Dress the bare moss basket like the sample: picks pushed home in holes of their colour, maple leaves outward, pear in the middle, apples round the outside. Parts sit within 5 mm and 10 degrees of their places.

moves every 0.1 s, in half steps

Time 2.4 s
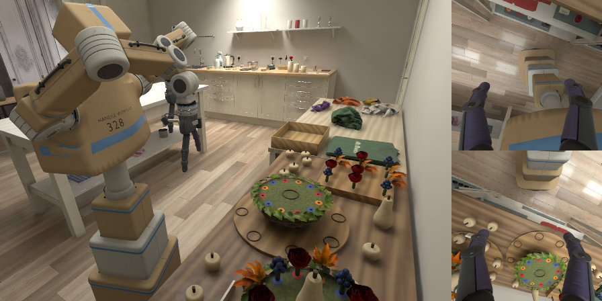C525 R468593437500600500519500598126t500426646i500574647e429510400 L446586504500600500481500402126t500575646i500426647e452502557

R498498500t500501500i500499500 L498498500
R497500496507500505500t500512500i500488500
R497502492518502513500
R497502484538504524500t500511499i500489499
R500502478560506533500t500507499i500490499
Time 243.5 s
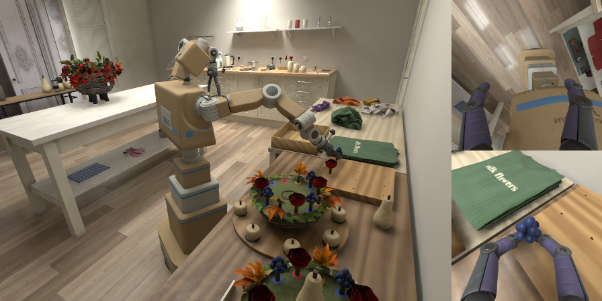C525 R637649541573564524531500405008t500489646i500513646e551572553 L478586660500600500548500412126t500575646i500426647e435520696

R496472501t500512494i500481491
R494452501t500512495
R489436496500504500500t500512495
R473434482500512500500
R452444467500522500500
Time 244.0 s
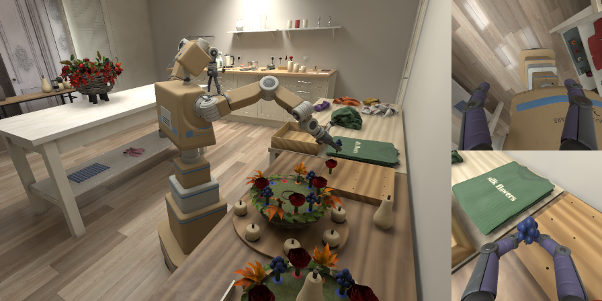C525 R633636539574564519525500403005t500490645i500511646e548563556 L478586660500600500548500412126t500575646i500426647e435520696

R428456447500536500500e470440541
R410466434500546500500e465444546
R399470428498550502500e464452549
R394474424498552502500e464464549
R396474422498554500500e467474544
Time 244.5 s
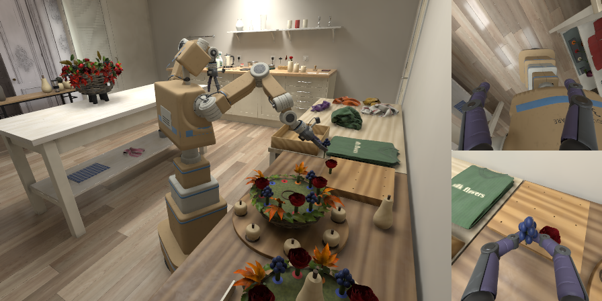C525 R609628520576564487483500401003t500491645i500510645e539549568 L478586660500600500548500412126t500575646i500426647e435520696

R396474422500554500500e468480542
R400472423500552502500e472484537
R398472422500554502500e475490533
R400472421498554500500e479494530
R397472420498554500500
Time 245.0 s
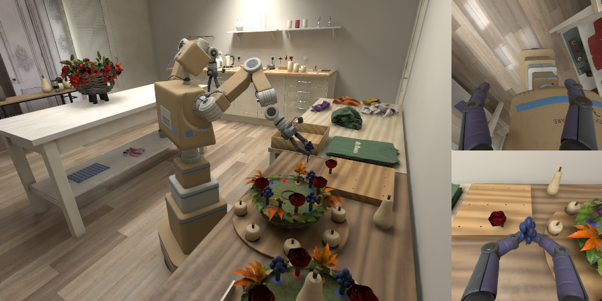C525 R583622499561564454440501420003t500491645i500510645e532544575 L478586660500600500548500412126t500575646i500426647e435520696

R397474420498554502500
R402476421498554502500
R401480419498554500500e504500497
R401484419500554500500e511502482
R402492421500552500500e522510474
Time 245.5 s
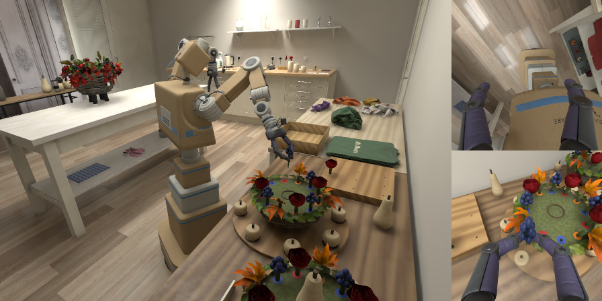C525 R556617477533565431410501457002t500491645i500510645e532542574 L478586660500600500548500412126t500575646i500426647e435520696

R406500424498550502500e529518469
R422510436498542502500
R443516453498532500500
R465514473498518500500
R482510489500508500500
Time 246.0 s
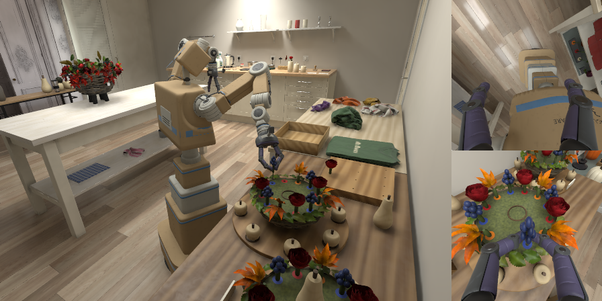C525 R541621464512564424401500484002t500491645i500510645e539547565 L478586660500600500548500412126t500575646i500426647e435520696

hold
R496500501500502500500
hold
hold
R498502498
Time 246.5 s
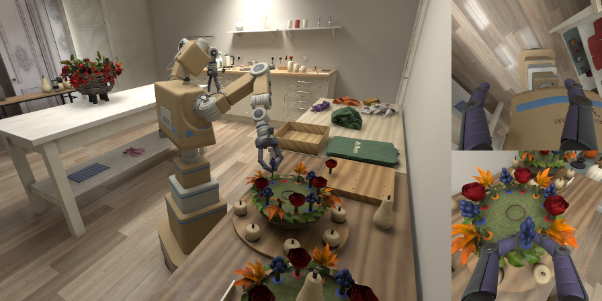C525 R540622464511564424401500486002t500491645i500510645e540548565 L478586660500600500548500412126t500575646i500426647e435520696

R497510496
R497514496
R498512498
R498506500
hold
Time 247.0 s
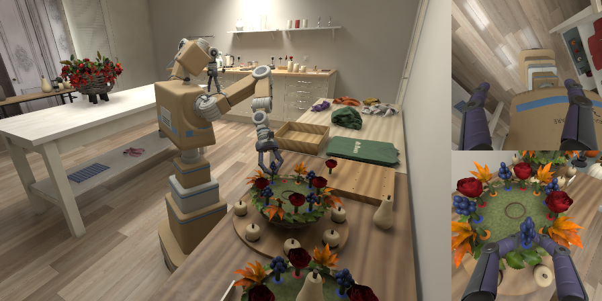C525 R540625463511564424401500486002t500491645i500510645e542552564 L478586660500600500548500412126t500575646i500426647e435520696

hold
hold
R496512501
R496528501
R498534500
R498530500
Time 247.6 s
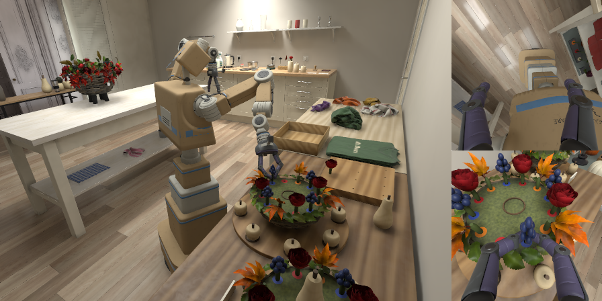C525 R540630463511564424401500486002t500491645i500510645e544557564 L478586660500600500548500412126t500575646i500426647e435520696

R498522500
R498516500
hold
Ri500486494
hold
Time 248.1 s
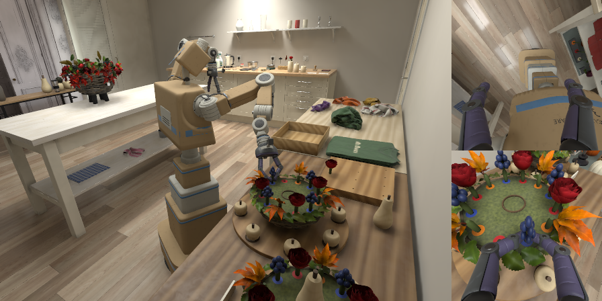C525 R540632463511563423401500486001t500491645i500509644e546560564 L478586661500600500548500412126t500575646i500426647e435520696

hold
R496500501e497490496
R496490503e492476499
R496488503e492482501
hold
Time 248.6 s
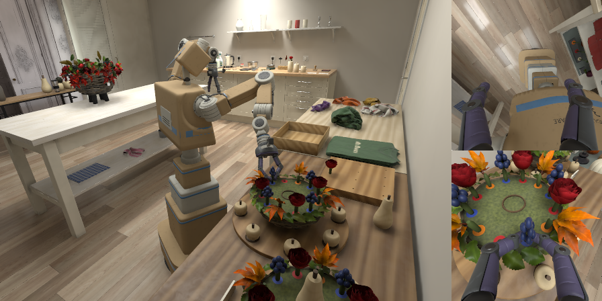C525 R540631463511565424401500486002t500491645i500509645e545557563 L478586660500600500548500412126t500575646i500426647e435520696

hold
hold
Rt500506497i500492497
Rt500501500i500499500
Rt500498500i500502500
Rt500496500i500504500
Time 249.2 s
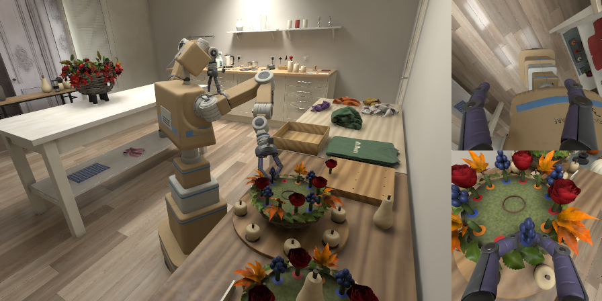C525 R540631463511564424401500486005t500489646i500511646e544557563 L478586660500600500548500412126t500575646i500426647e435520696

Rt500496499i500504499
R498498500
Rt500497500i500502500
Rt500497501i500502501
R497496505i500502501
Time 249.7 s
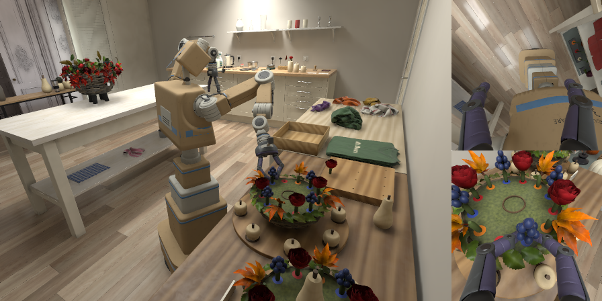C525 R540631463511564424401500486014t500484645i500515645e544557563 L478586660500600500548500412126t500575646i500426647e435520696

R496492511t500498501i500502501
R494484523t500496501i500504501
R491476534t500497500
R494460539500498500500
R502440534500494500500
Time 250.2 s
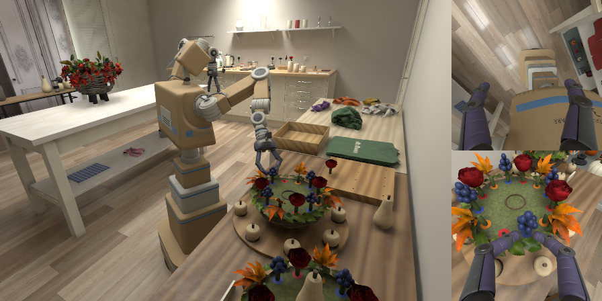C525 R540626470511564424401500485022t500480646i500519647e540553571 L478586660500600500548500412126t500575646i500426647e435520696

R522434533500486500500i500501500
R545444537498474500500
R568468543496462499500e463476533
R584500551495452497500e484498523
R590524554495448497500e502516514
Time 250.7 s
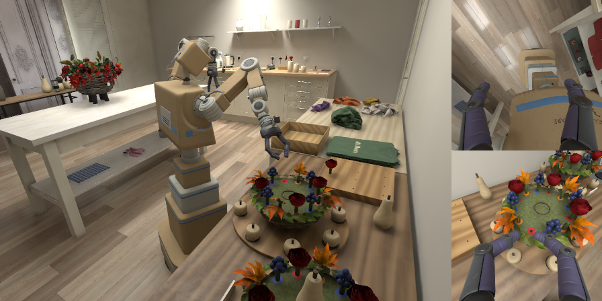C525 R554616481532562429409500459023t500480646i500520647e530544579 L478586660500600500548500412126t500575646i500426647e435520696

R597532557495446497500
R596532555497446496500
R594534555497446496500
R594534555497446496500
R594534555499446496500e533510454
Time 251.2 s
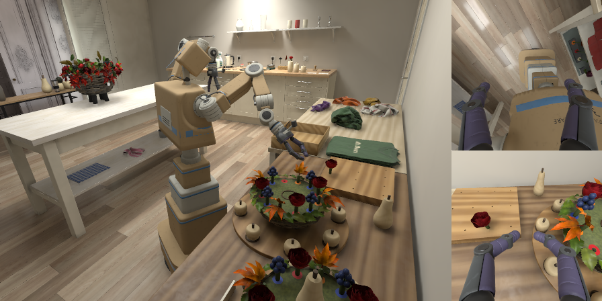C525 R582625497564559451439499421023t500480646i500520647e535550578 L478586660500600500548500412126t500575646i500426647e435520696

R592536552499446494500e537508441
R591542550499448494500
R576550540499456496500
R554558530501468496500
R529554517502482498500e528548471
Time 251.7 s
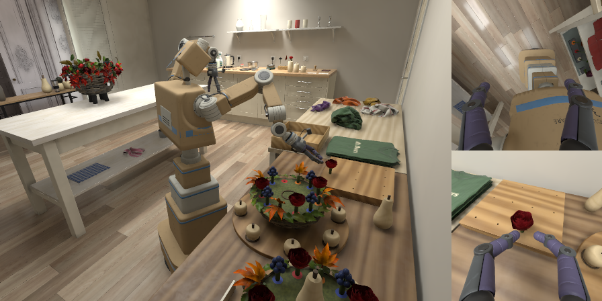C525 R604638509580556480476500403023t500480646i500520647e544558565 L478586660500600500548500412126t500575646i500426647e435520696

R509542507e516534485
R498526502
hold
hold
hold
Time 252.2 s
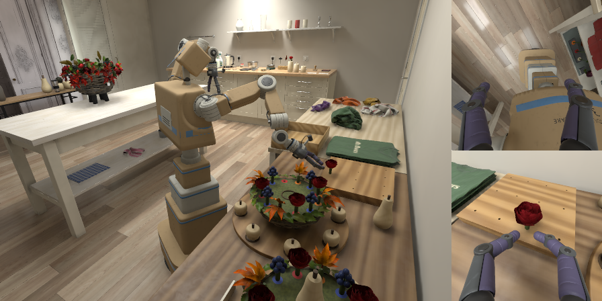C525 R605645510581556482479500402023t500480646i500520647e546563564 L478586660500600500548500412126t500575646i500426647e435520696

R510502496
R521508492
R531514493
R535516492t500505500i500495500
R529512493
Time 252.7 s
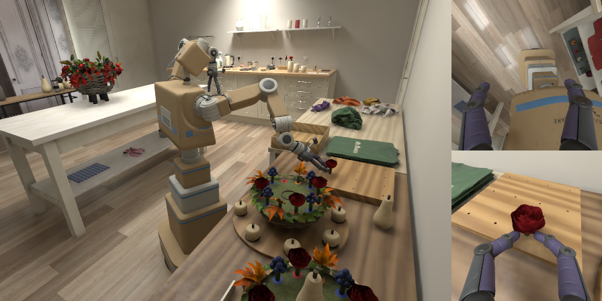C525 R612648509581556483479500402022t500481646i500519647e548567562 L478586660500600500548500412126t500575646i500426647e435520696

R519506495t500505500i500495500
R508500499t500505500i500495500
Rt500505500i500495500
R498496500t500505500i500495500
Rt500502499i500495498
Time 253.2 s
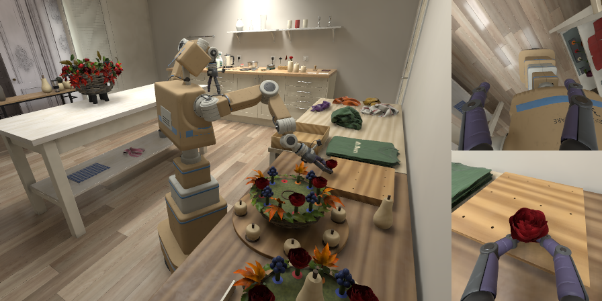C525 R615650508581556482479500402009t500488646i500513647e549569561 L478586660500600500548500412126t500575646i500426647e435520696

R498494500t500506497i500488495
R496486501t500511494i500481491
R496472501t500513494i500481491e498482498
R496452501t500513494i500481491e492464499
R493436497
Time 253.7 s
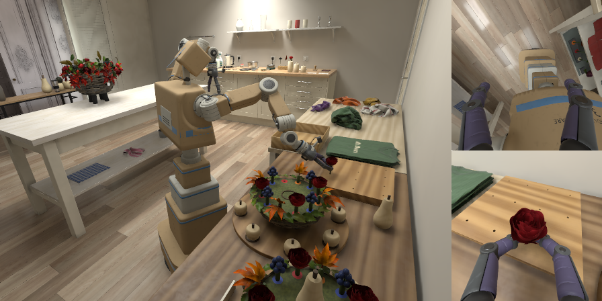C525 R615645508581556482478500402006t500489645i500511646e548564561 L478586660500600500548500412126t500575646i500426647e435520696

R478430489500510500500
R460428478500520500500t500512495
R439426464500532500500
R421430452500542500500e462452541
R412432446500548500500e459456545
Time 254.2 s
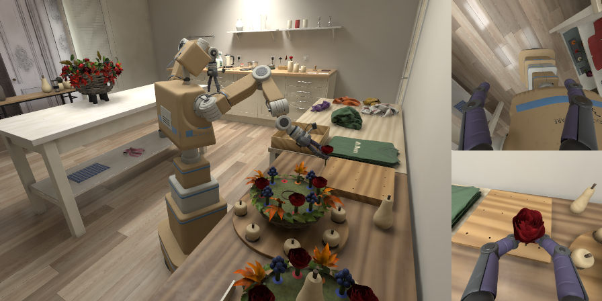C525 R603627500575556466458500409004t500490645i500511646e540550568 L478586660500600500548500412126t500575646i500426647e435520696

R410430444498550500500e457462544
R412432444498550500500e460468539
R409432442498552500500e461472535
R409432442500552500500
R407438442500552500500
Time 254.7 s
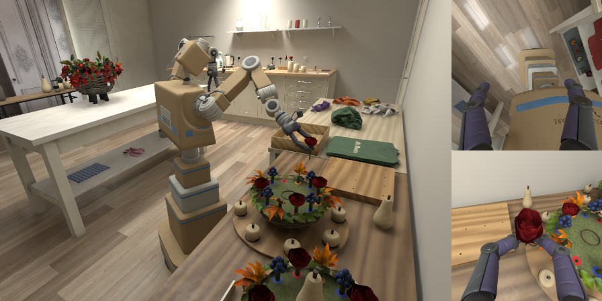C525 R579610485553556436423501436003t500490645i500510646e530540576 L478586660500600500548500412126t500575646i500426647e435520696

R407456440498552500500
R411480440498552500500e505510503
R422520444498546500500e529528491
R434554454500538502500
R452568469500528502500
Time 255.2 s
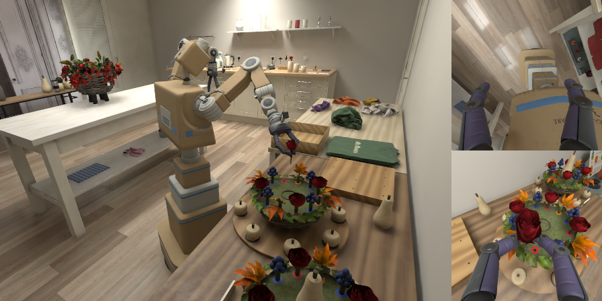C525 R557610470522557421404500473002t500491645i500509646e533544575 L478586660500600500548500412126t500575646i500426647e435520696

R468566481498518500500
R482548491
R491526495500504500500
R494508499
R496500501
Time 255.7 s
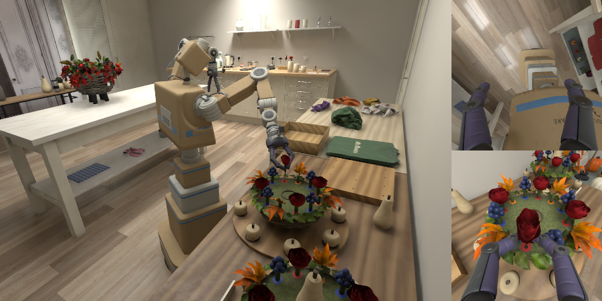C525 R553621467515556419402500482002t500491645i500509646e540554573 L478586660500600500548500412126t500575646i500426647e435520696

hold
hold
hold
R498504498
R498510498
R498514498
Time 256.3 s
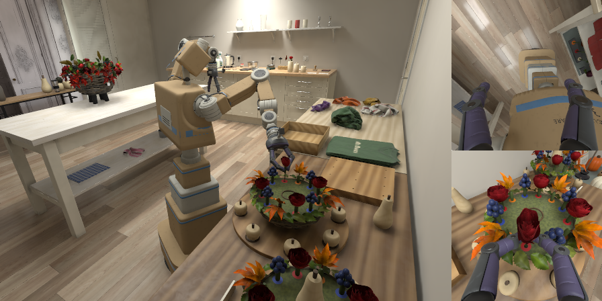C525 R553623467515556419402500482002t500491645i500509646e540556573 L478586660500600500548500412126t500575646i500426647e435520696

R498512498
R498506500
hold
hold
hold
R498512500
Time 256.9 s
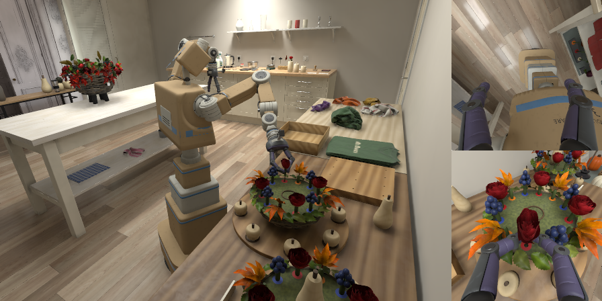C525 R553625467515556419402500482002t500491645i500509646e541558573 L478586660500600500548500412126t500575646i500426647e435520696

R498528498e511526494
R498534498e512530498
R498532498e510530500
R498522498
R498516498i500485493
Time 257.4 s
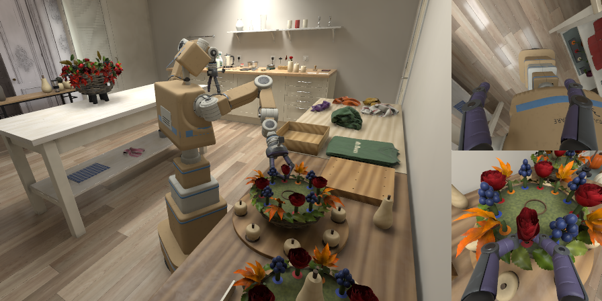C525 R553632466515555418402500482001t500491645i500509645e544564572 L478586661500600500548500412126t500575646i500426647e435520696

hold
R500514498
hold
hold
R498500498
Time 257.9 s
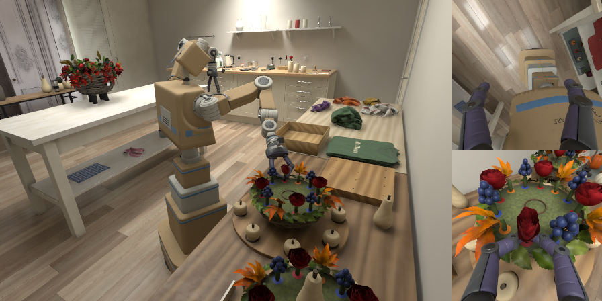C525 R553632466515555418402500482001t500491645i500509645e544565572 L478586661500600500548500412126t500575646i500426647e435520696

R498490500
R498490500
hold
R498492500
hold
Rt500508496i500488495
Rt500503499i500496499
Rt500499500i500501500
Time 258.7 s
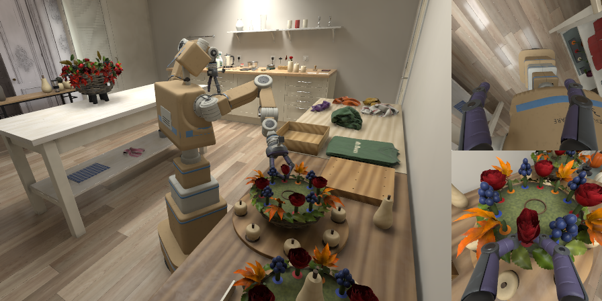C525 R553632466515556419402500482002t500491645i500510646e544563572 L478586660500600500548500412126t500575646i500426647e435520696

Rt500497500i500503500
Rt500495500i500504500
Rt500493500i500506500
Rt500494501
hold
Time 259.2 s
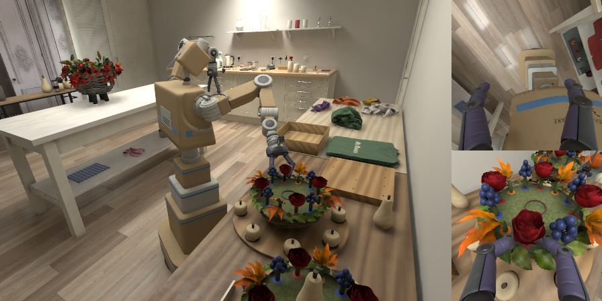C525 R553631466515556419402500482016t500484645i500516646e543563572 L478586660500600500548500412126t500575646i500426647e435520696

R496496503
R495494507
R494488515
R492482528
R490474538t500493500i500506500
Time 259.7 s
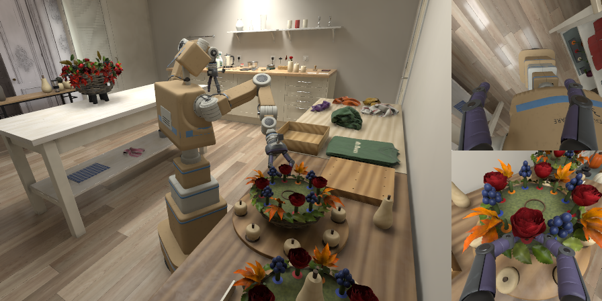C525 R553629469515556419402500482019t500482646i500518646e541562575 L478586660500600500548500412126t500575646i500426647e435520696

R490456538t500484500i500516500
R497438531e458444527
R517424515504496501500
R539420504511490502500i500504500
R568432495517484503500
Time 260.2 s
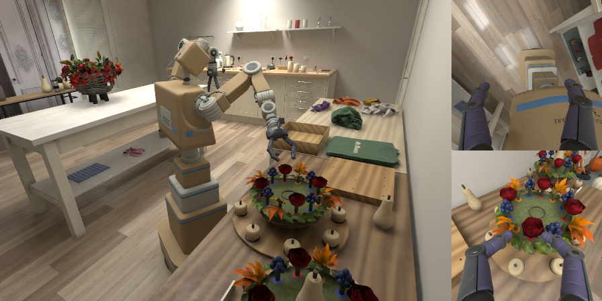C525 R556614476517559421402500478050t500467646i500533646e531546579 L478586660500600500548500412126t500575646i500426647e435520696

R592454491521478507500
R608482490526476508500
R612504491526474508500e522478413
R602532491524476508500
R592552493519478507500
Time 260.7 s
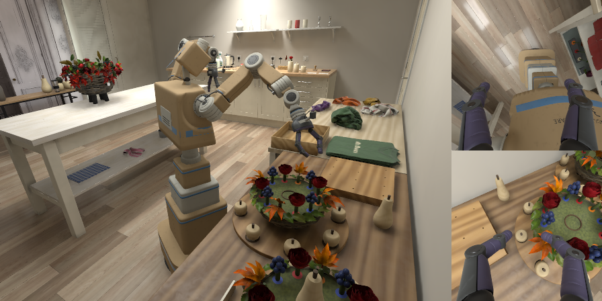C525 R584612474526576441409499459050t500466646i500533646e534538559 L478586660500600500548500412126t500575646i500426647e435520696

R578560495517482505500
R564560497515484506500
R542542497511488502500
R522524498504492501500
R509510503502496500500
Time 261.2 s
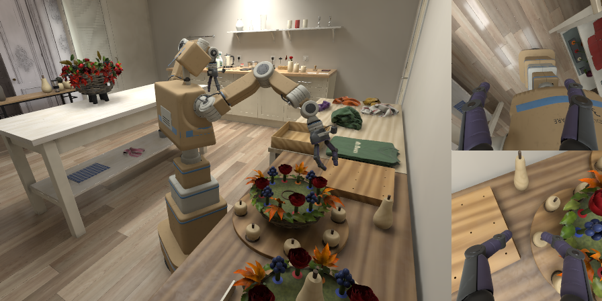C525 R599625473528583453415499448050t500466646i500533646e542546546 L478586660500600500548500412126t500575646i500426647e435520696

R500502502
hold
hold
hold
hold
B499493500
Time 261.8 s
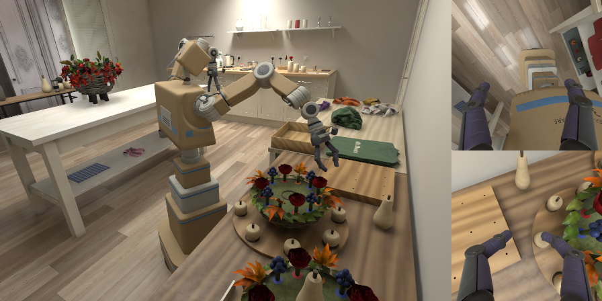C525 R600626473529583453415500448050t500466646i500533646e542546545 L478586660500600500548500412126t500575646i500426647e435520696

B498482500
B496470501
B494460501
B493452500
L498498498 B492446500
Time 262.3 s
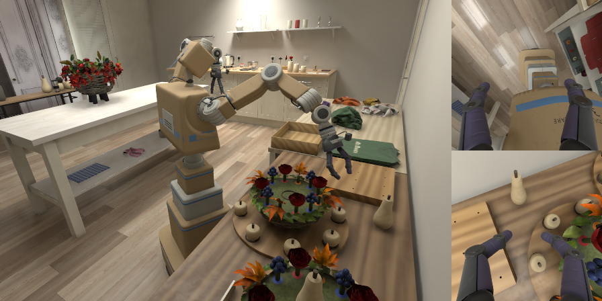C525 R607626454529583453415500447050t500466646i500533646e549546529 L485586641500600500548500413126t500575646i500426647e441520680

B492446501
B493449501
B494455500
B494462500
B496473500
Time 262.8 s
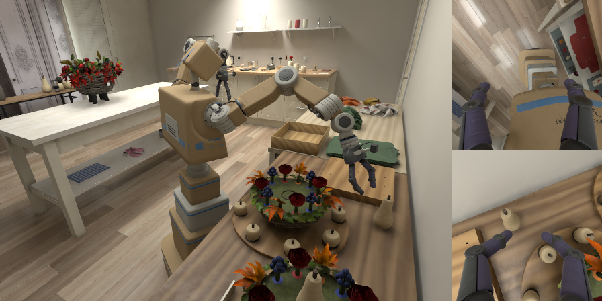C525 R616626432529584453415500447050t500466646i500533646e558546506 L494586618500600500549500413126t500575646i500426647e450520656

B498486500
hold
hold
hold
hold
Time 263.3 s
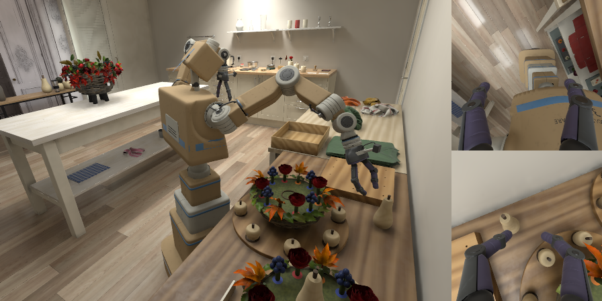C525 R616625431529583453415500447050t500466646i500533646e559546502 L494586617500600500549500413126t500575646i500426647e451520653

hold
hold
hold
hold
hold
